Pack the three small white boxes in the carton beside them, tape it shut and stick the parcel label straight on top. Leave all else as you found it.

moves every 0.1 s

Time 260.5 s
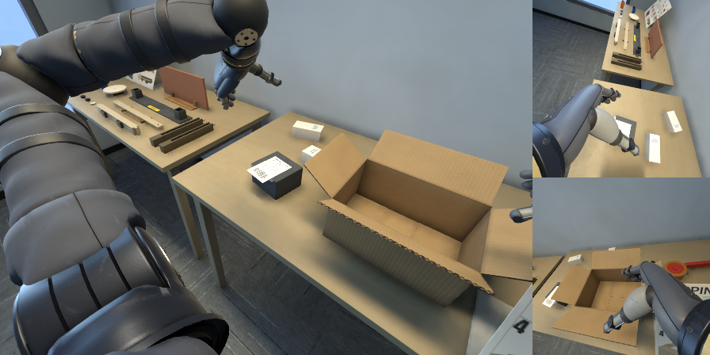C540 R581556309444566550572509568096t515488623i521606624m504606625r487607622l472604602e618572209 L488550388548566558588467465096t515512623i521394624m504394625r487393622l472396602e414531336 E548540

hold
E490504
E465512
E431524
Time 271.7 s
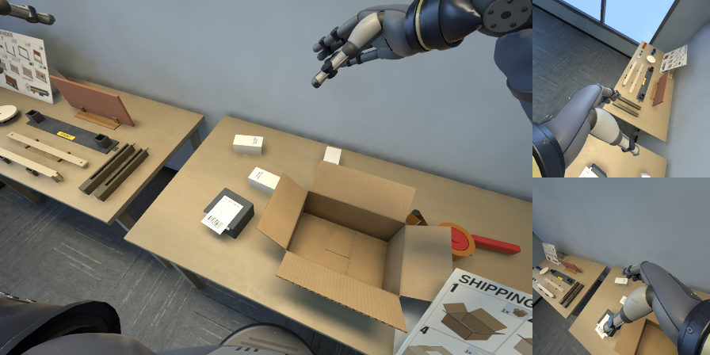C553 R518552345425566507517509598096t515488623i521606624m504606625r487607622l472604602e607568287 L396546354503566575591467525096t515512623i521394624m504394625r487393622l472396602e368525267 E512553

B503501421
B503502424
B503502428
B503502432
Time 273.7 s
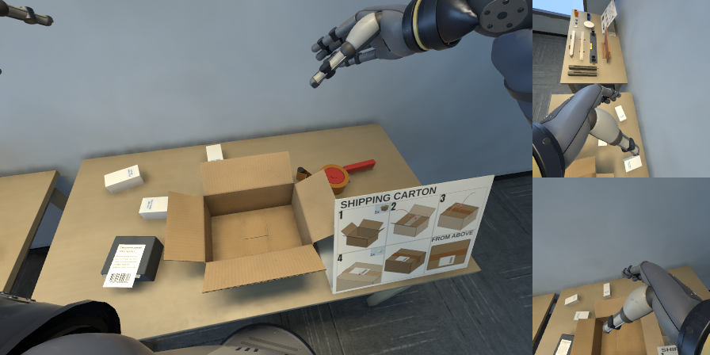C553 R517552346425566507517509598096t515488623i521606624m504606625r487607622l472604602e606568288 L396546353503566575591467525096t515512623i521394624m504394625r487393622l472396602e367526266 E512553

R500507500e500507500 L500507500e500507500
R500515500e500515500 L500515500e500515500
R500522500e500521499 L500522500e500521500
R500524500e501523499 L500524500e499522500
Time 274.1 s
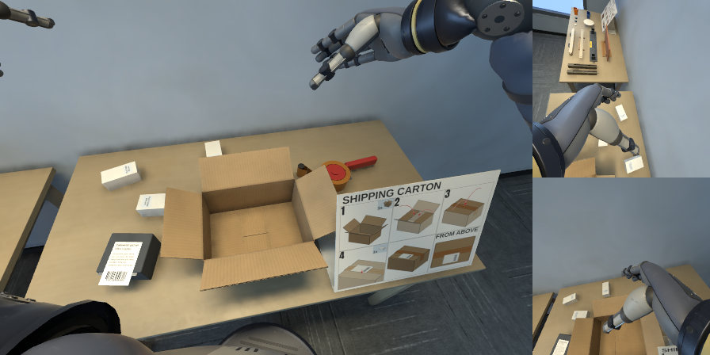C553 R517553346425566507517509598096t515488623i521606624m504606625r487607622l472604602e606567288 L396547353503566575591467525096t515512623i521394624m504394625r487393622l472396602e367526266 E512553

R500523500e501522499 L500523500e499522500
R500518500e500519500 L500517500e501519500
R500510500e499512502 L500509500e502512500
hold
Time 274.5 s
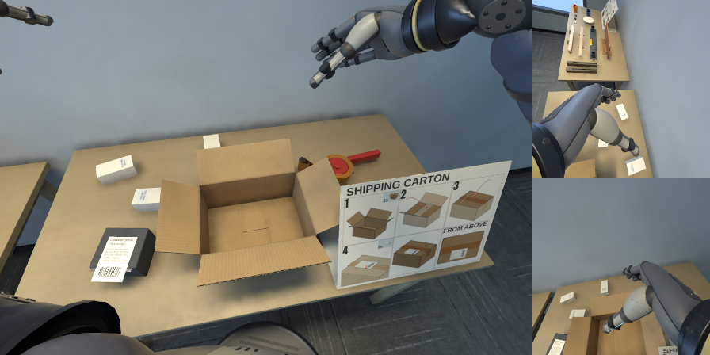C553 R517552346425566507517509598096t515488623i521606624m504606625r487607622l472604602e606567288 L395545353503566575591467525096t515512623i521394624m504394625r487393622l472396602e367526266 E512553

R501499499
hold
hold
L506504504500501492500
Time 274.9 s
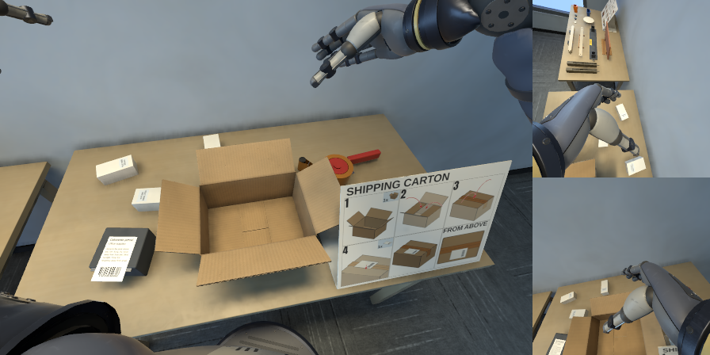C553 R517552346425566507517509598096t515488623i521606624m504606625r487607622l472604602e606567288 L396546353504566575591466525096t515512623i521394624m504394625r487393622l472396602e367526267 E512553

L512507508501502484500t500499500i500501500r500501500
L514507509501503481500m500501500
L514507509501503480500t500499500i500501500l500501500
L514507509502503480500
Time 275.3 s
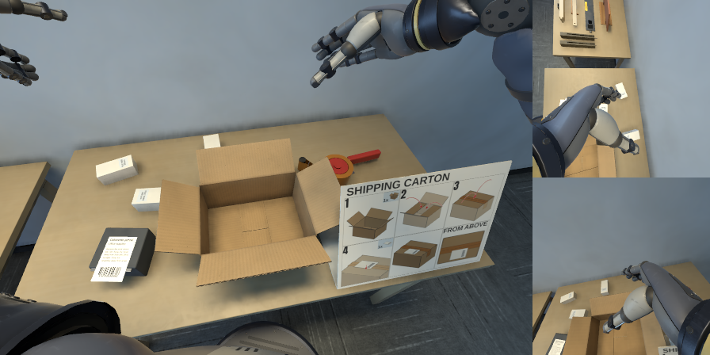C553 R517552345425566507517509598096t515488623i521606624m504606625r487607622l472604602e606567288 L403549358525560576578441521096t515511623i521396624m504395625r487394622l472397603e366530267 E512553

L514506509502503480500m500501500r500501500
L513504509502503481500l500502501
L513503510502502481500
L512501510502501480500
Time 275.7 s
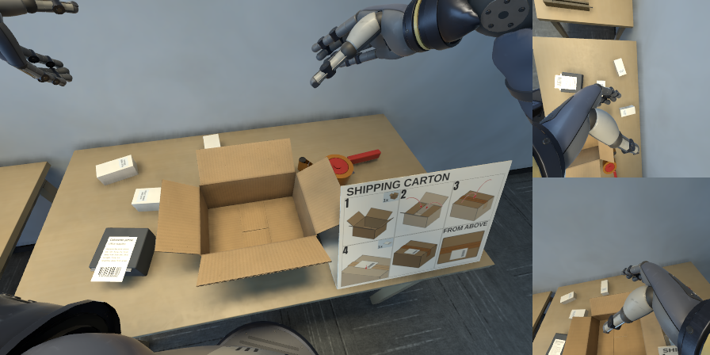C553 R517552345425566507517509598096t515488623i521606624m504606625r487607622l472604602e606567288 L409550362543548576558421516096t515511623i521396624m504395625r488395622l472399603e364537268 E512553

R500500500 L511500509502501480500
L511498508502501481500
L510496508502501481500t500499501i500501501m500501500r500501500l500500501
L509494509502500481500
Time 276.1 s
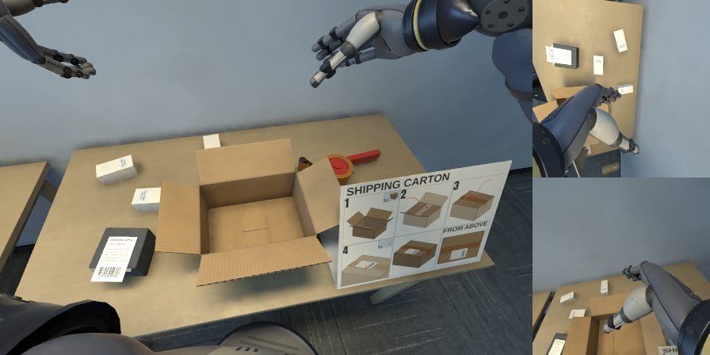C553 R517552346425566507517509598096t515488623i521606624m504606625r487607622l472604602e606567288 L414548366556531577533407513096t515510623i521396625m504396625r488396622l472398604e364542268 E512553

L509493509503499480500m500501500
L508492509503499480500l500499500
L506492509502499481500m500501500
L504491509502499481500
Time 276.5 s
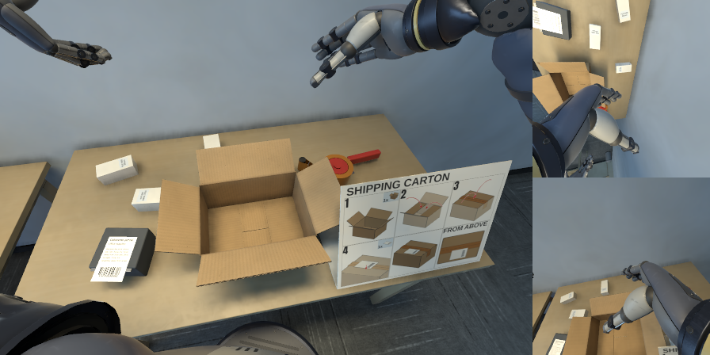C553 R517552346425566507517509598096t515488623i521606624m504606625r487607622l472604602e606567288 L417544370560511579505401510096t515510624i521397625m504397625r488396622l472399604e363546269 E512553

L503490509502498481500t500499500i500501500m500501500r500501500
L501489509503498481500
L499489509503497481500
L497489510502497480500
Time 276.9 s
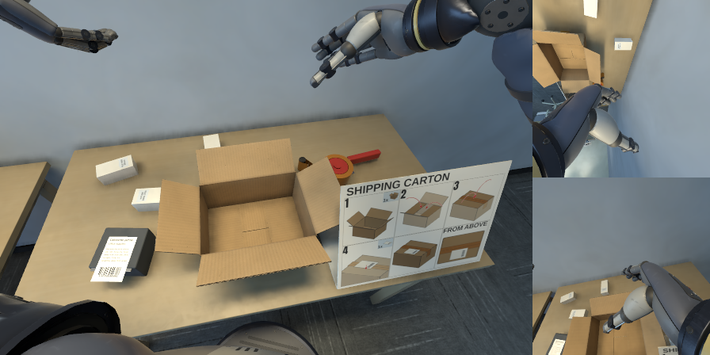C553 R517552346425566507517509598096t515488623i521606624m504606625r487607622l472604602e606567288 L417538374557491582476403506096t515508624i521398625m504397625r488397622l472399604e363551269 E512553

L496488510502497480500m500501500r500501500l500499500
L495488510502497481500
L493487509502496481500t500499500i500501500
L491487509501496481500
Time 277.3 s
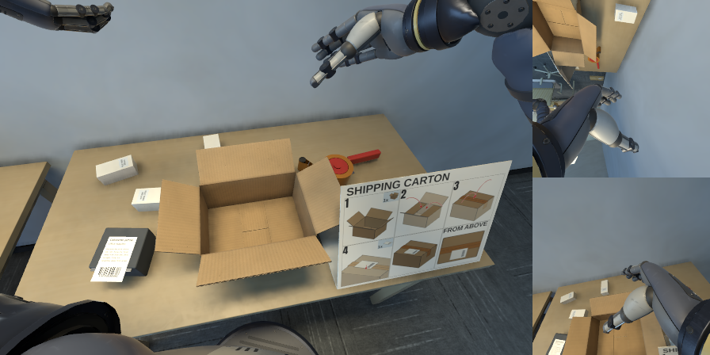C553 R517552346425566507517509598096t515488623i521606624m504606625r487607622l472604602e606567288 L414532378547473584449414502094t515508624i521399625m504398625r488398622l472399604e363554268 E512553

L490489510501496481500
L489490510501495481500
L486491510501495481500m500501500r500501500l500501500
L484491510501495481500
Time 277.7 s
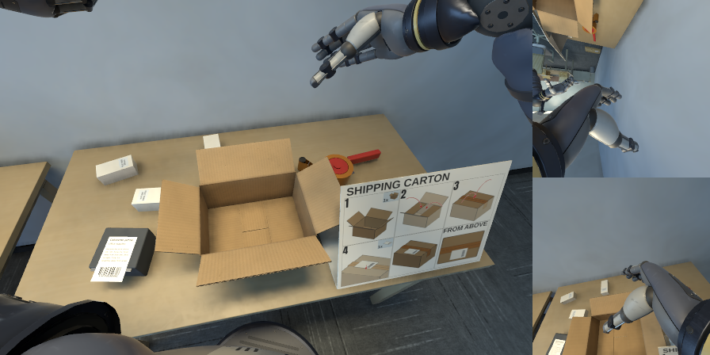C553 R517552346425566507517509598096t515488623i521606624m504606625r487607622l472604602e606567288 L408528383532461586427432497094t515507624i521399625m504399625r488398622l472399604e363558269 E512553

L483492510501495481500t500499500i500501500m500501500l500501501e500506498
L482493510500494482500m500501500l500502501
L481494510500494482500r500501500
L479495509500494481500l500499500
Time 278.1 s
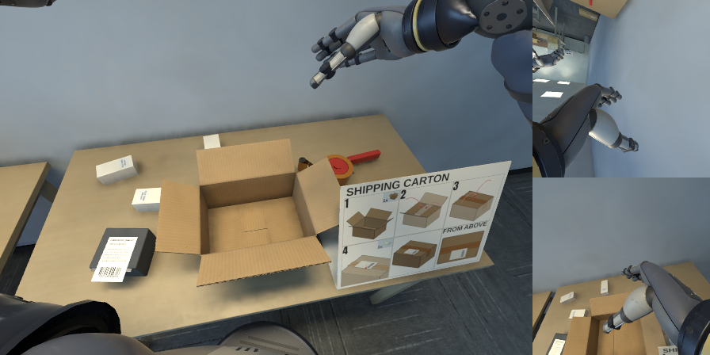C553 R517552346425566507517509598096t515488623i521606624m504606625r487607622l472604602e606568288 L399525388513454588411455489092t515506624i521400625m504399625r488399622l472402605e363560268 E512553

L478497509500494481500l500498500
L478500510499494481500
L477501510499494482500m500501500r500501500
L476502509499494482500
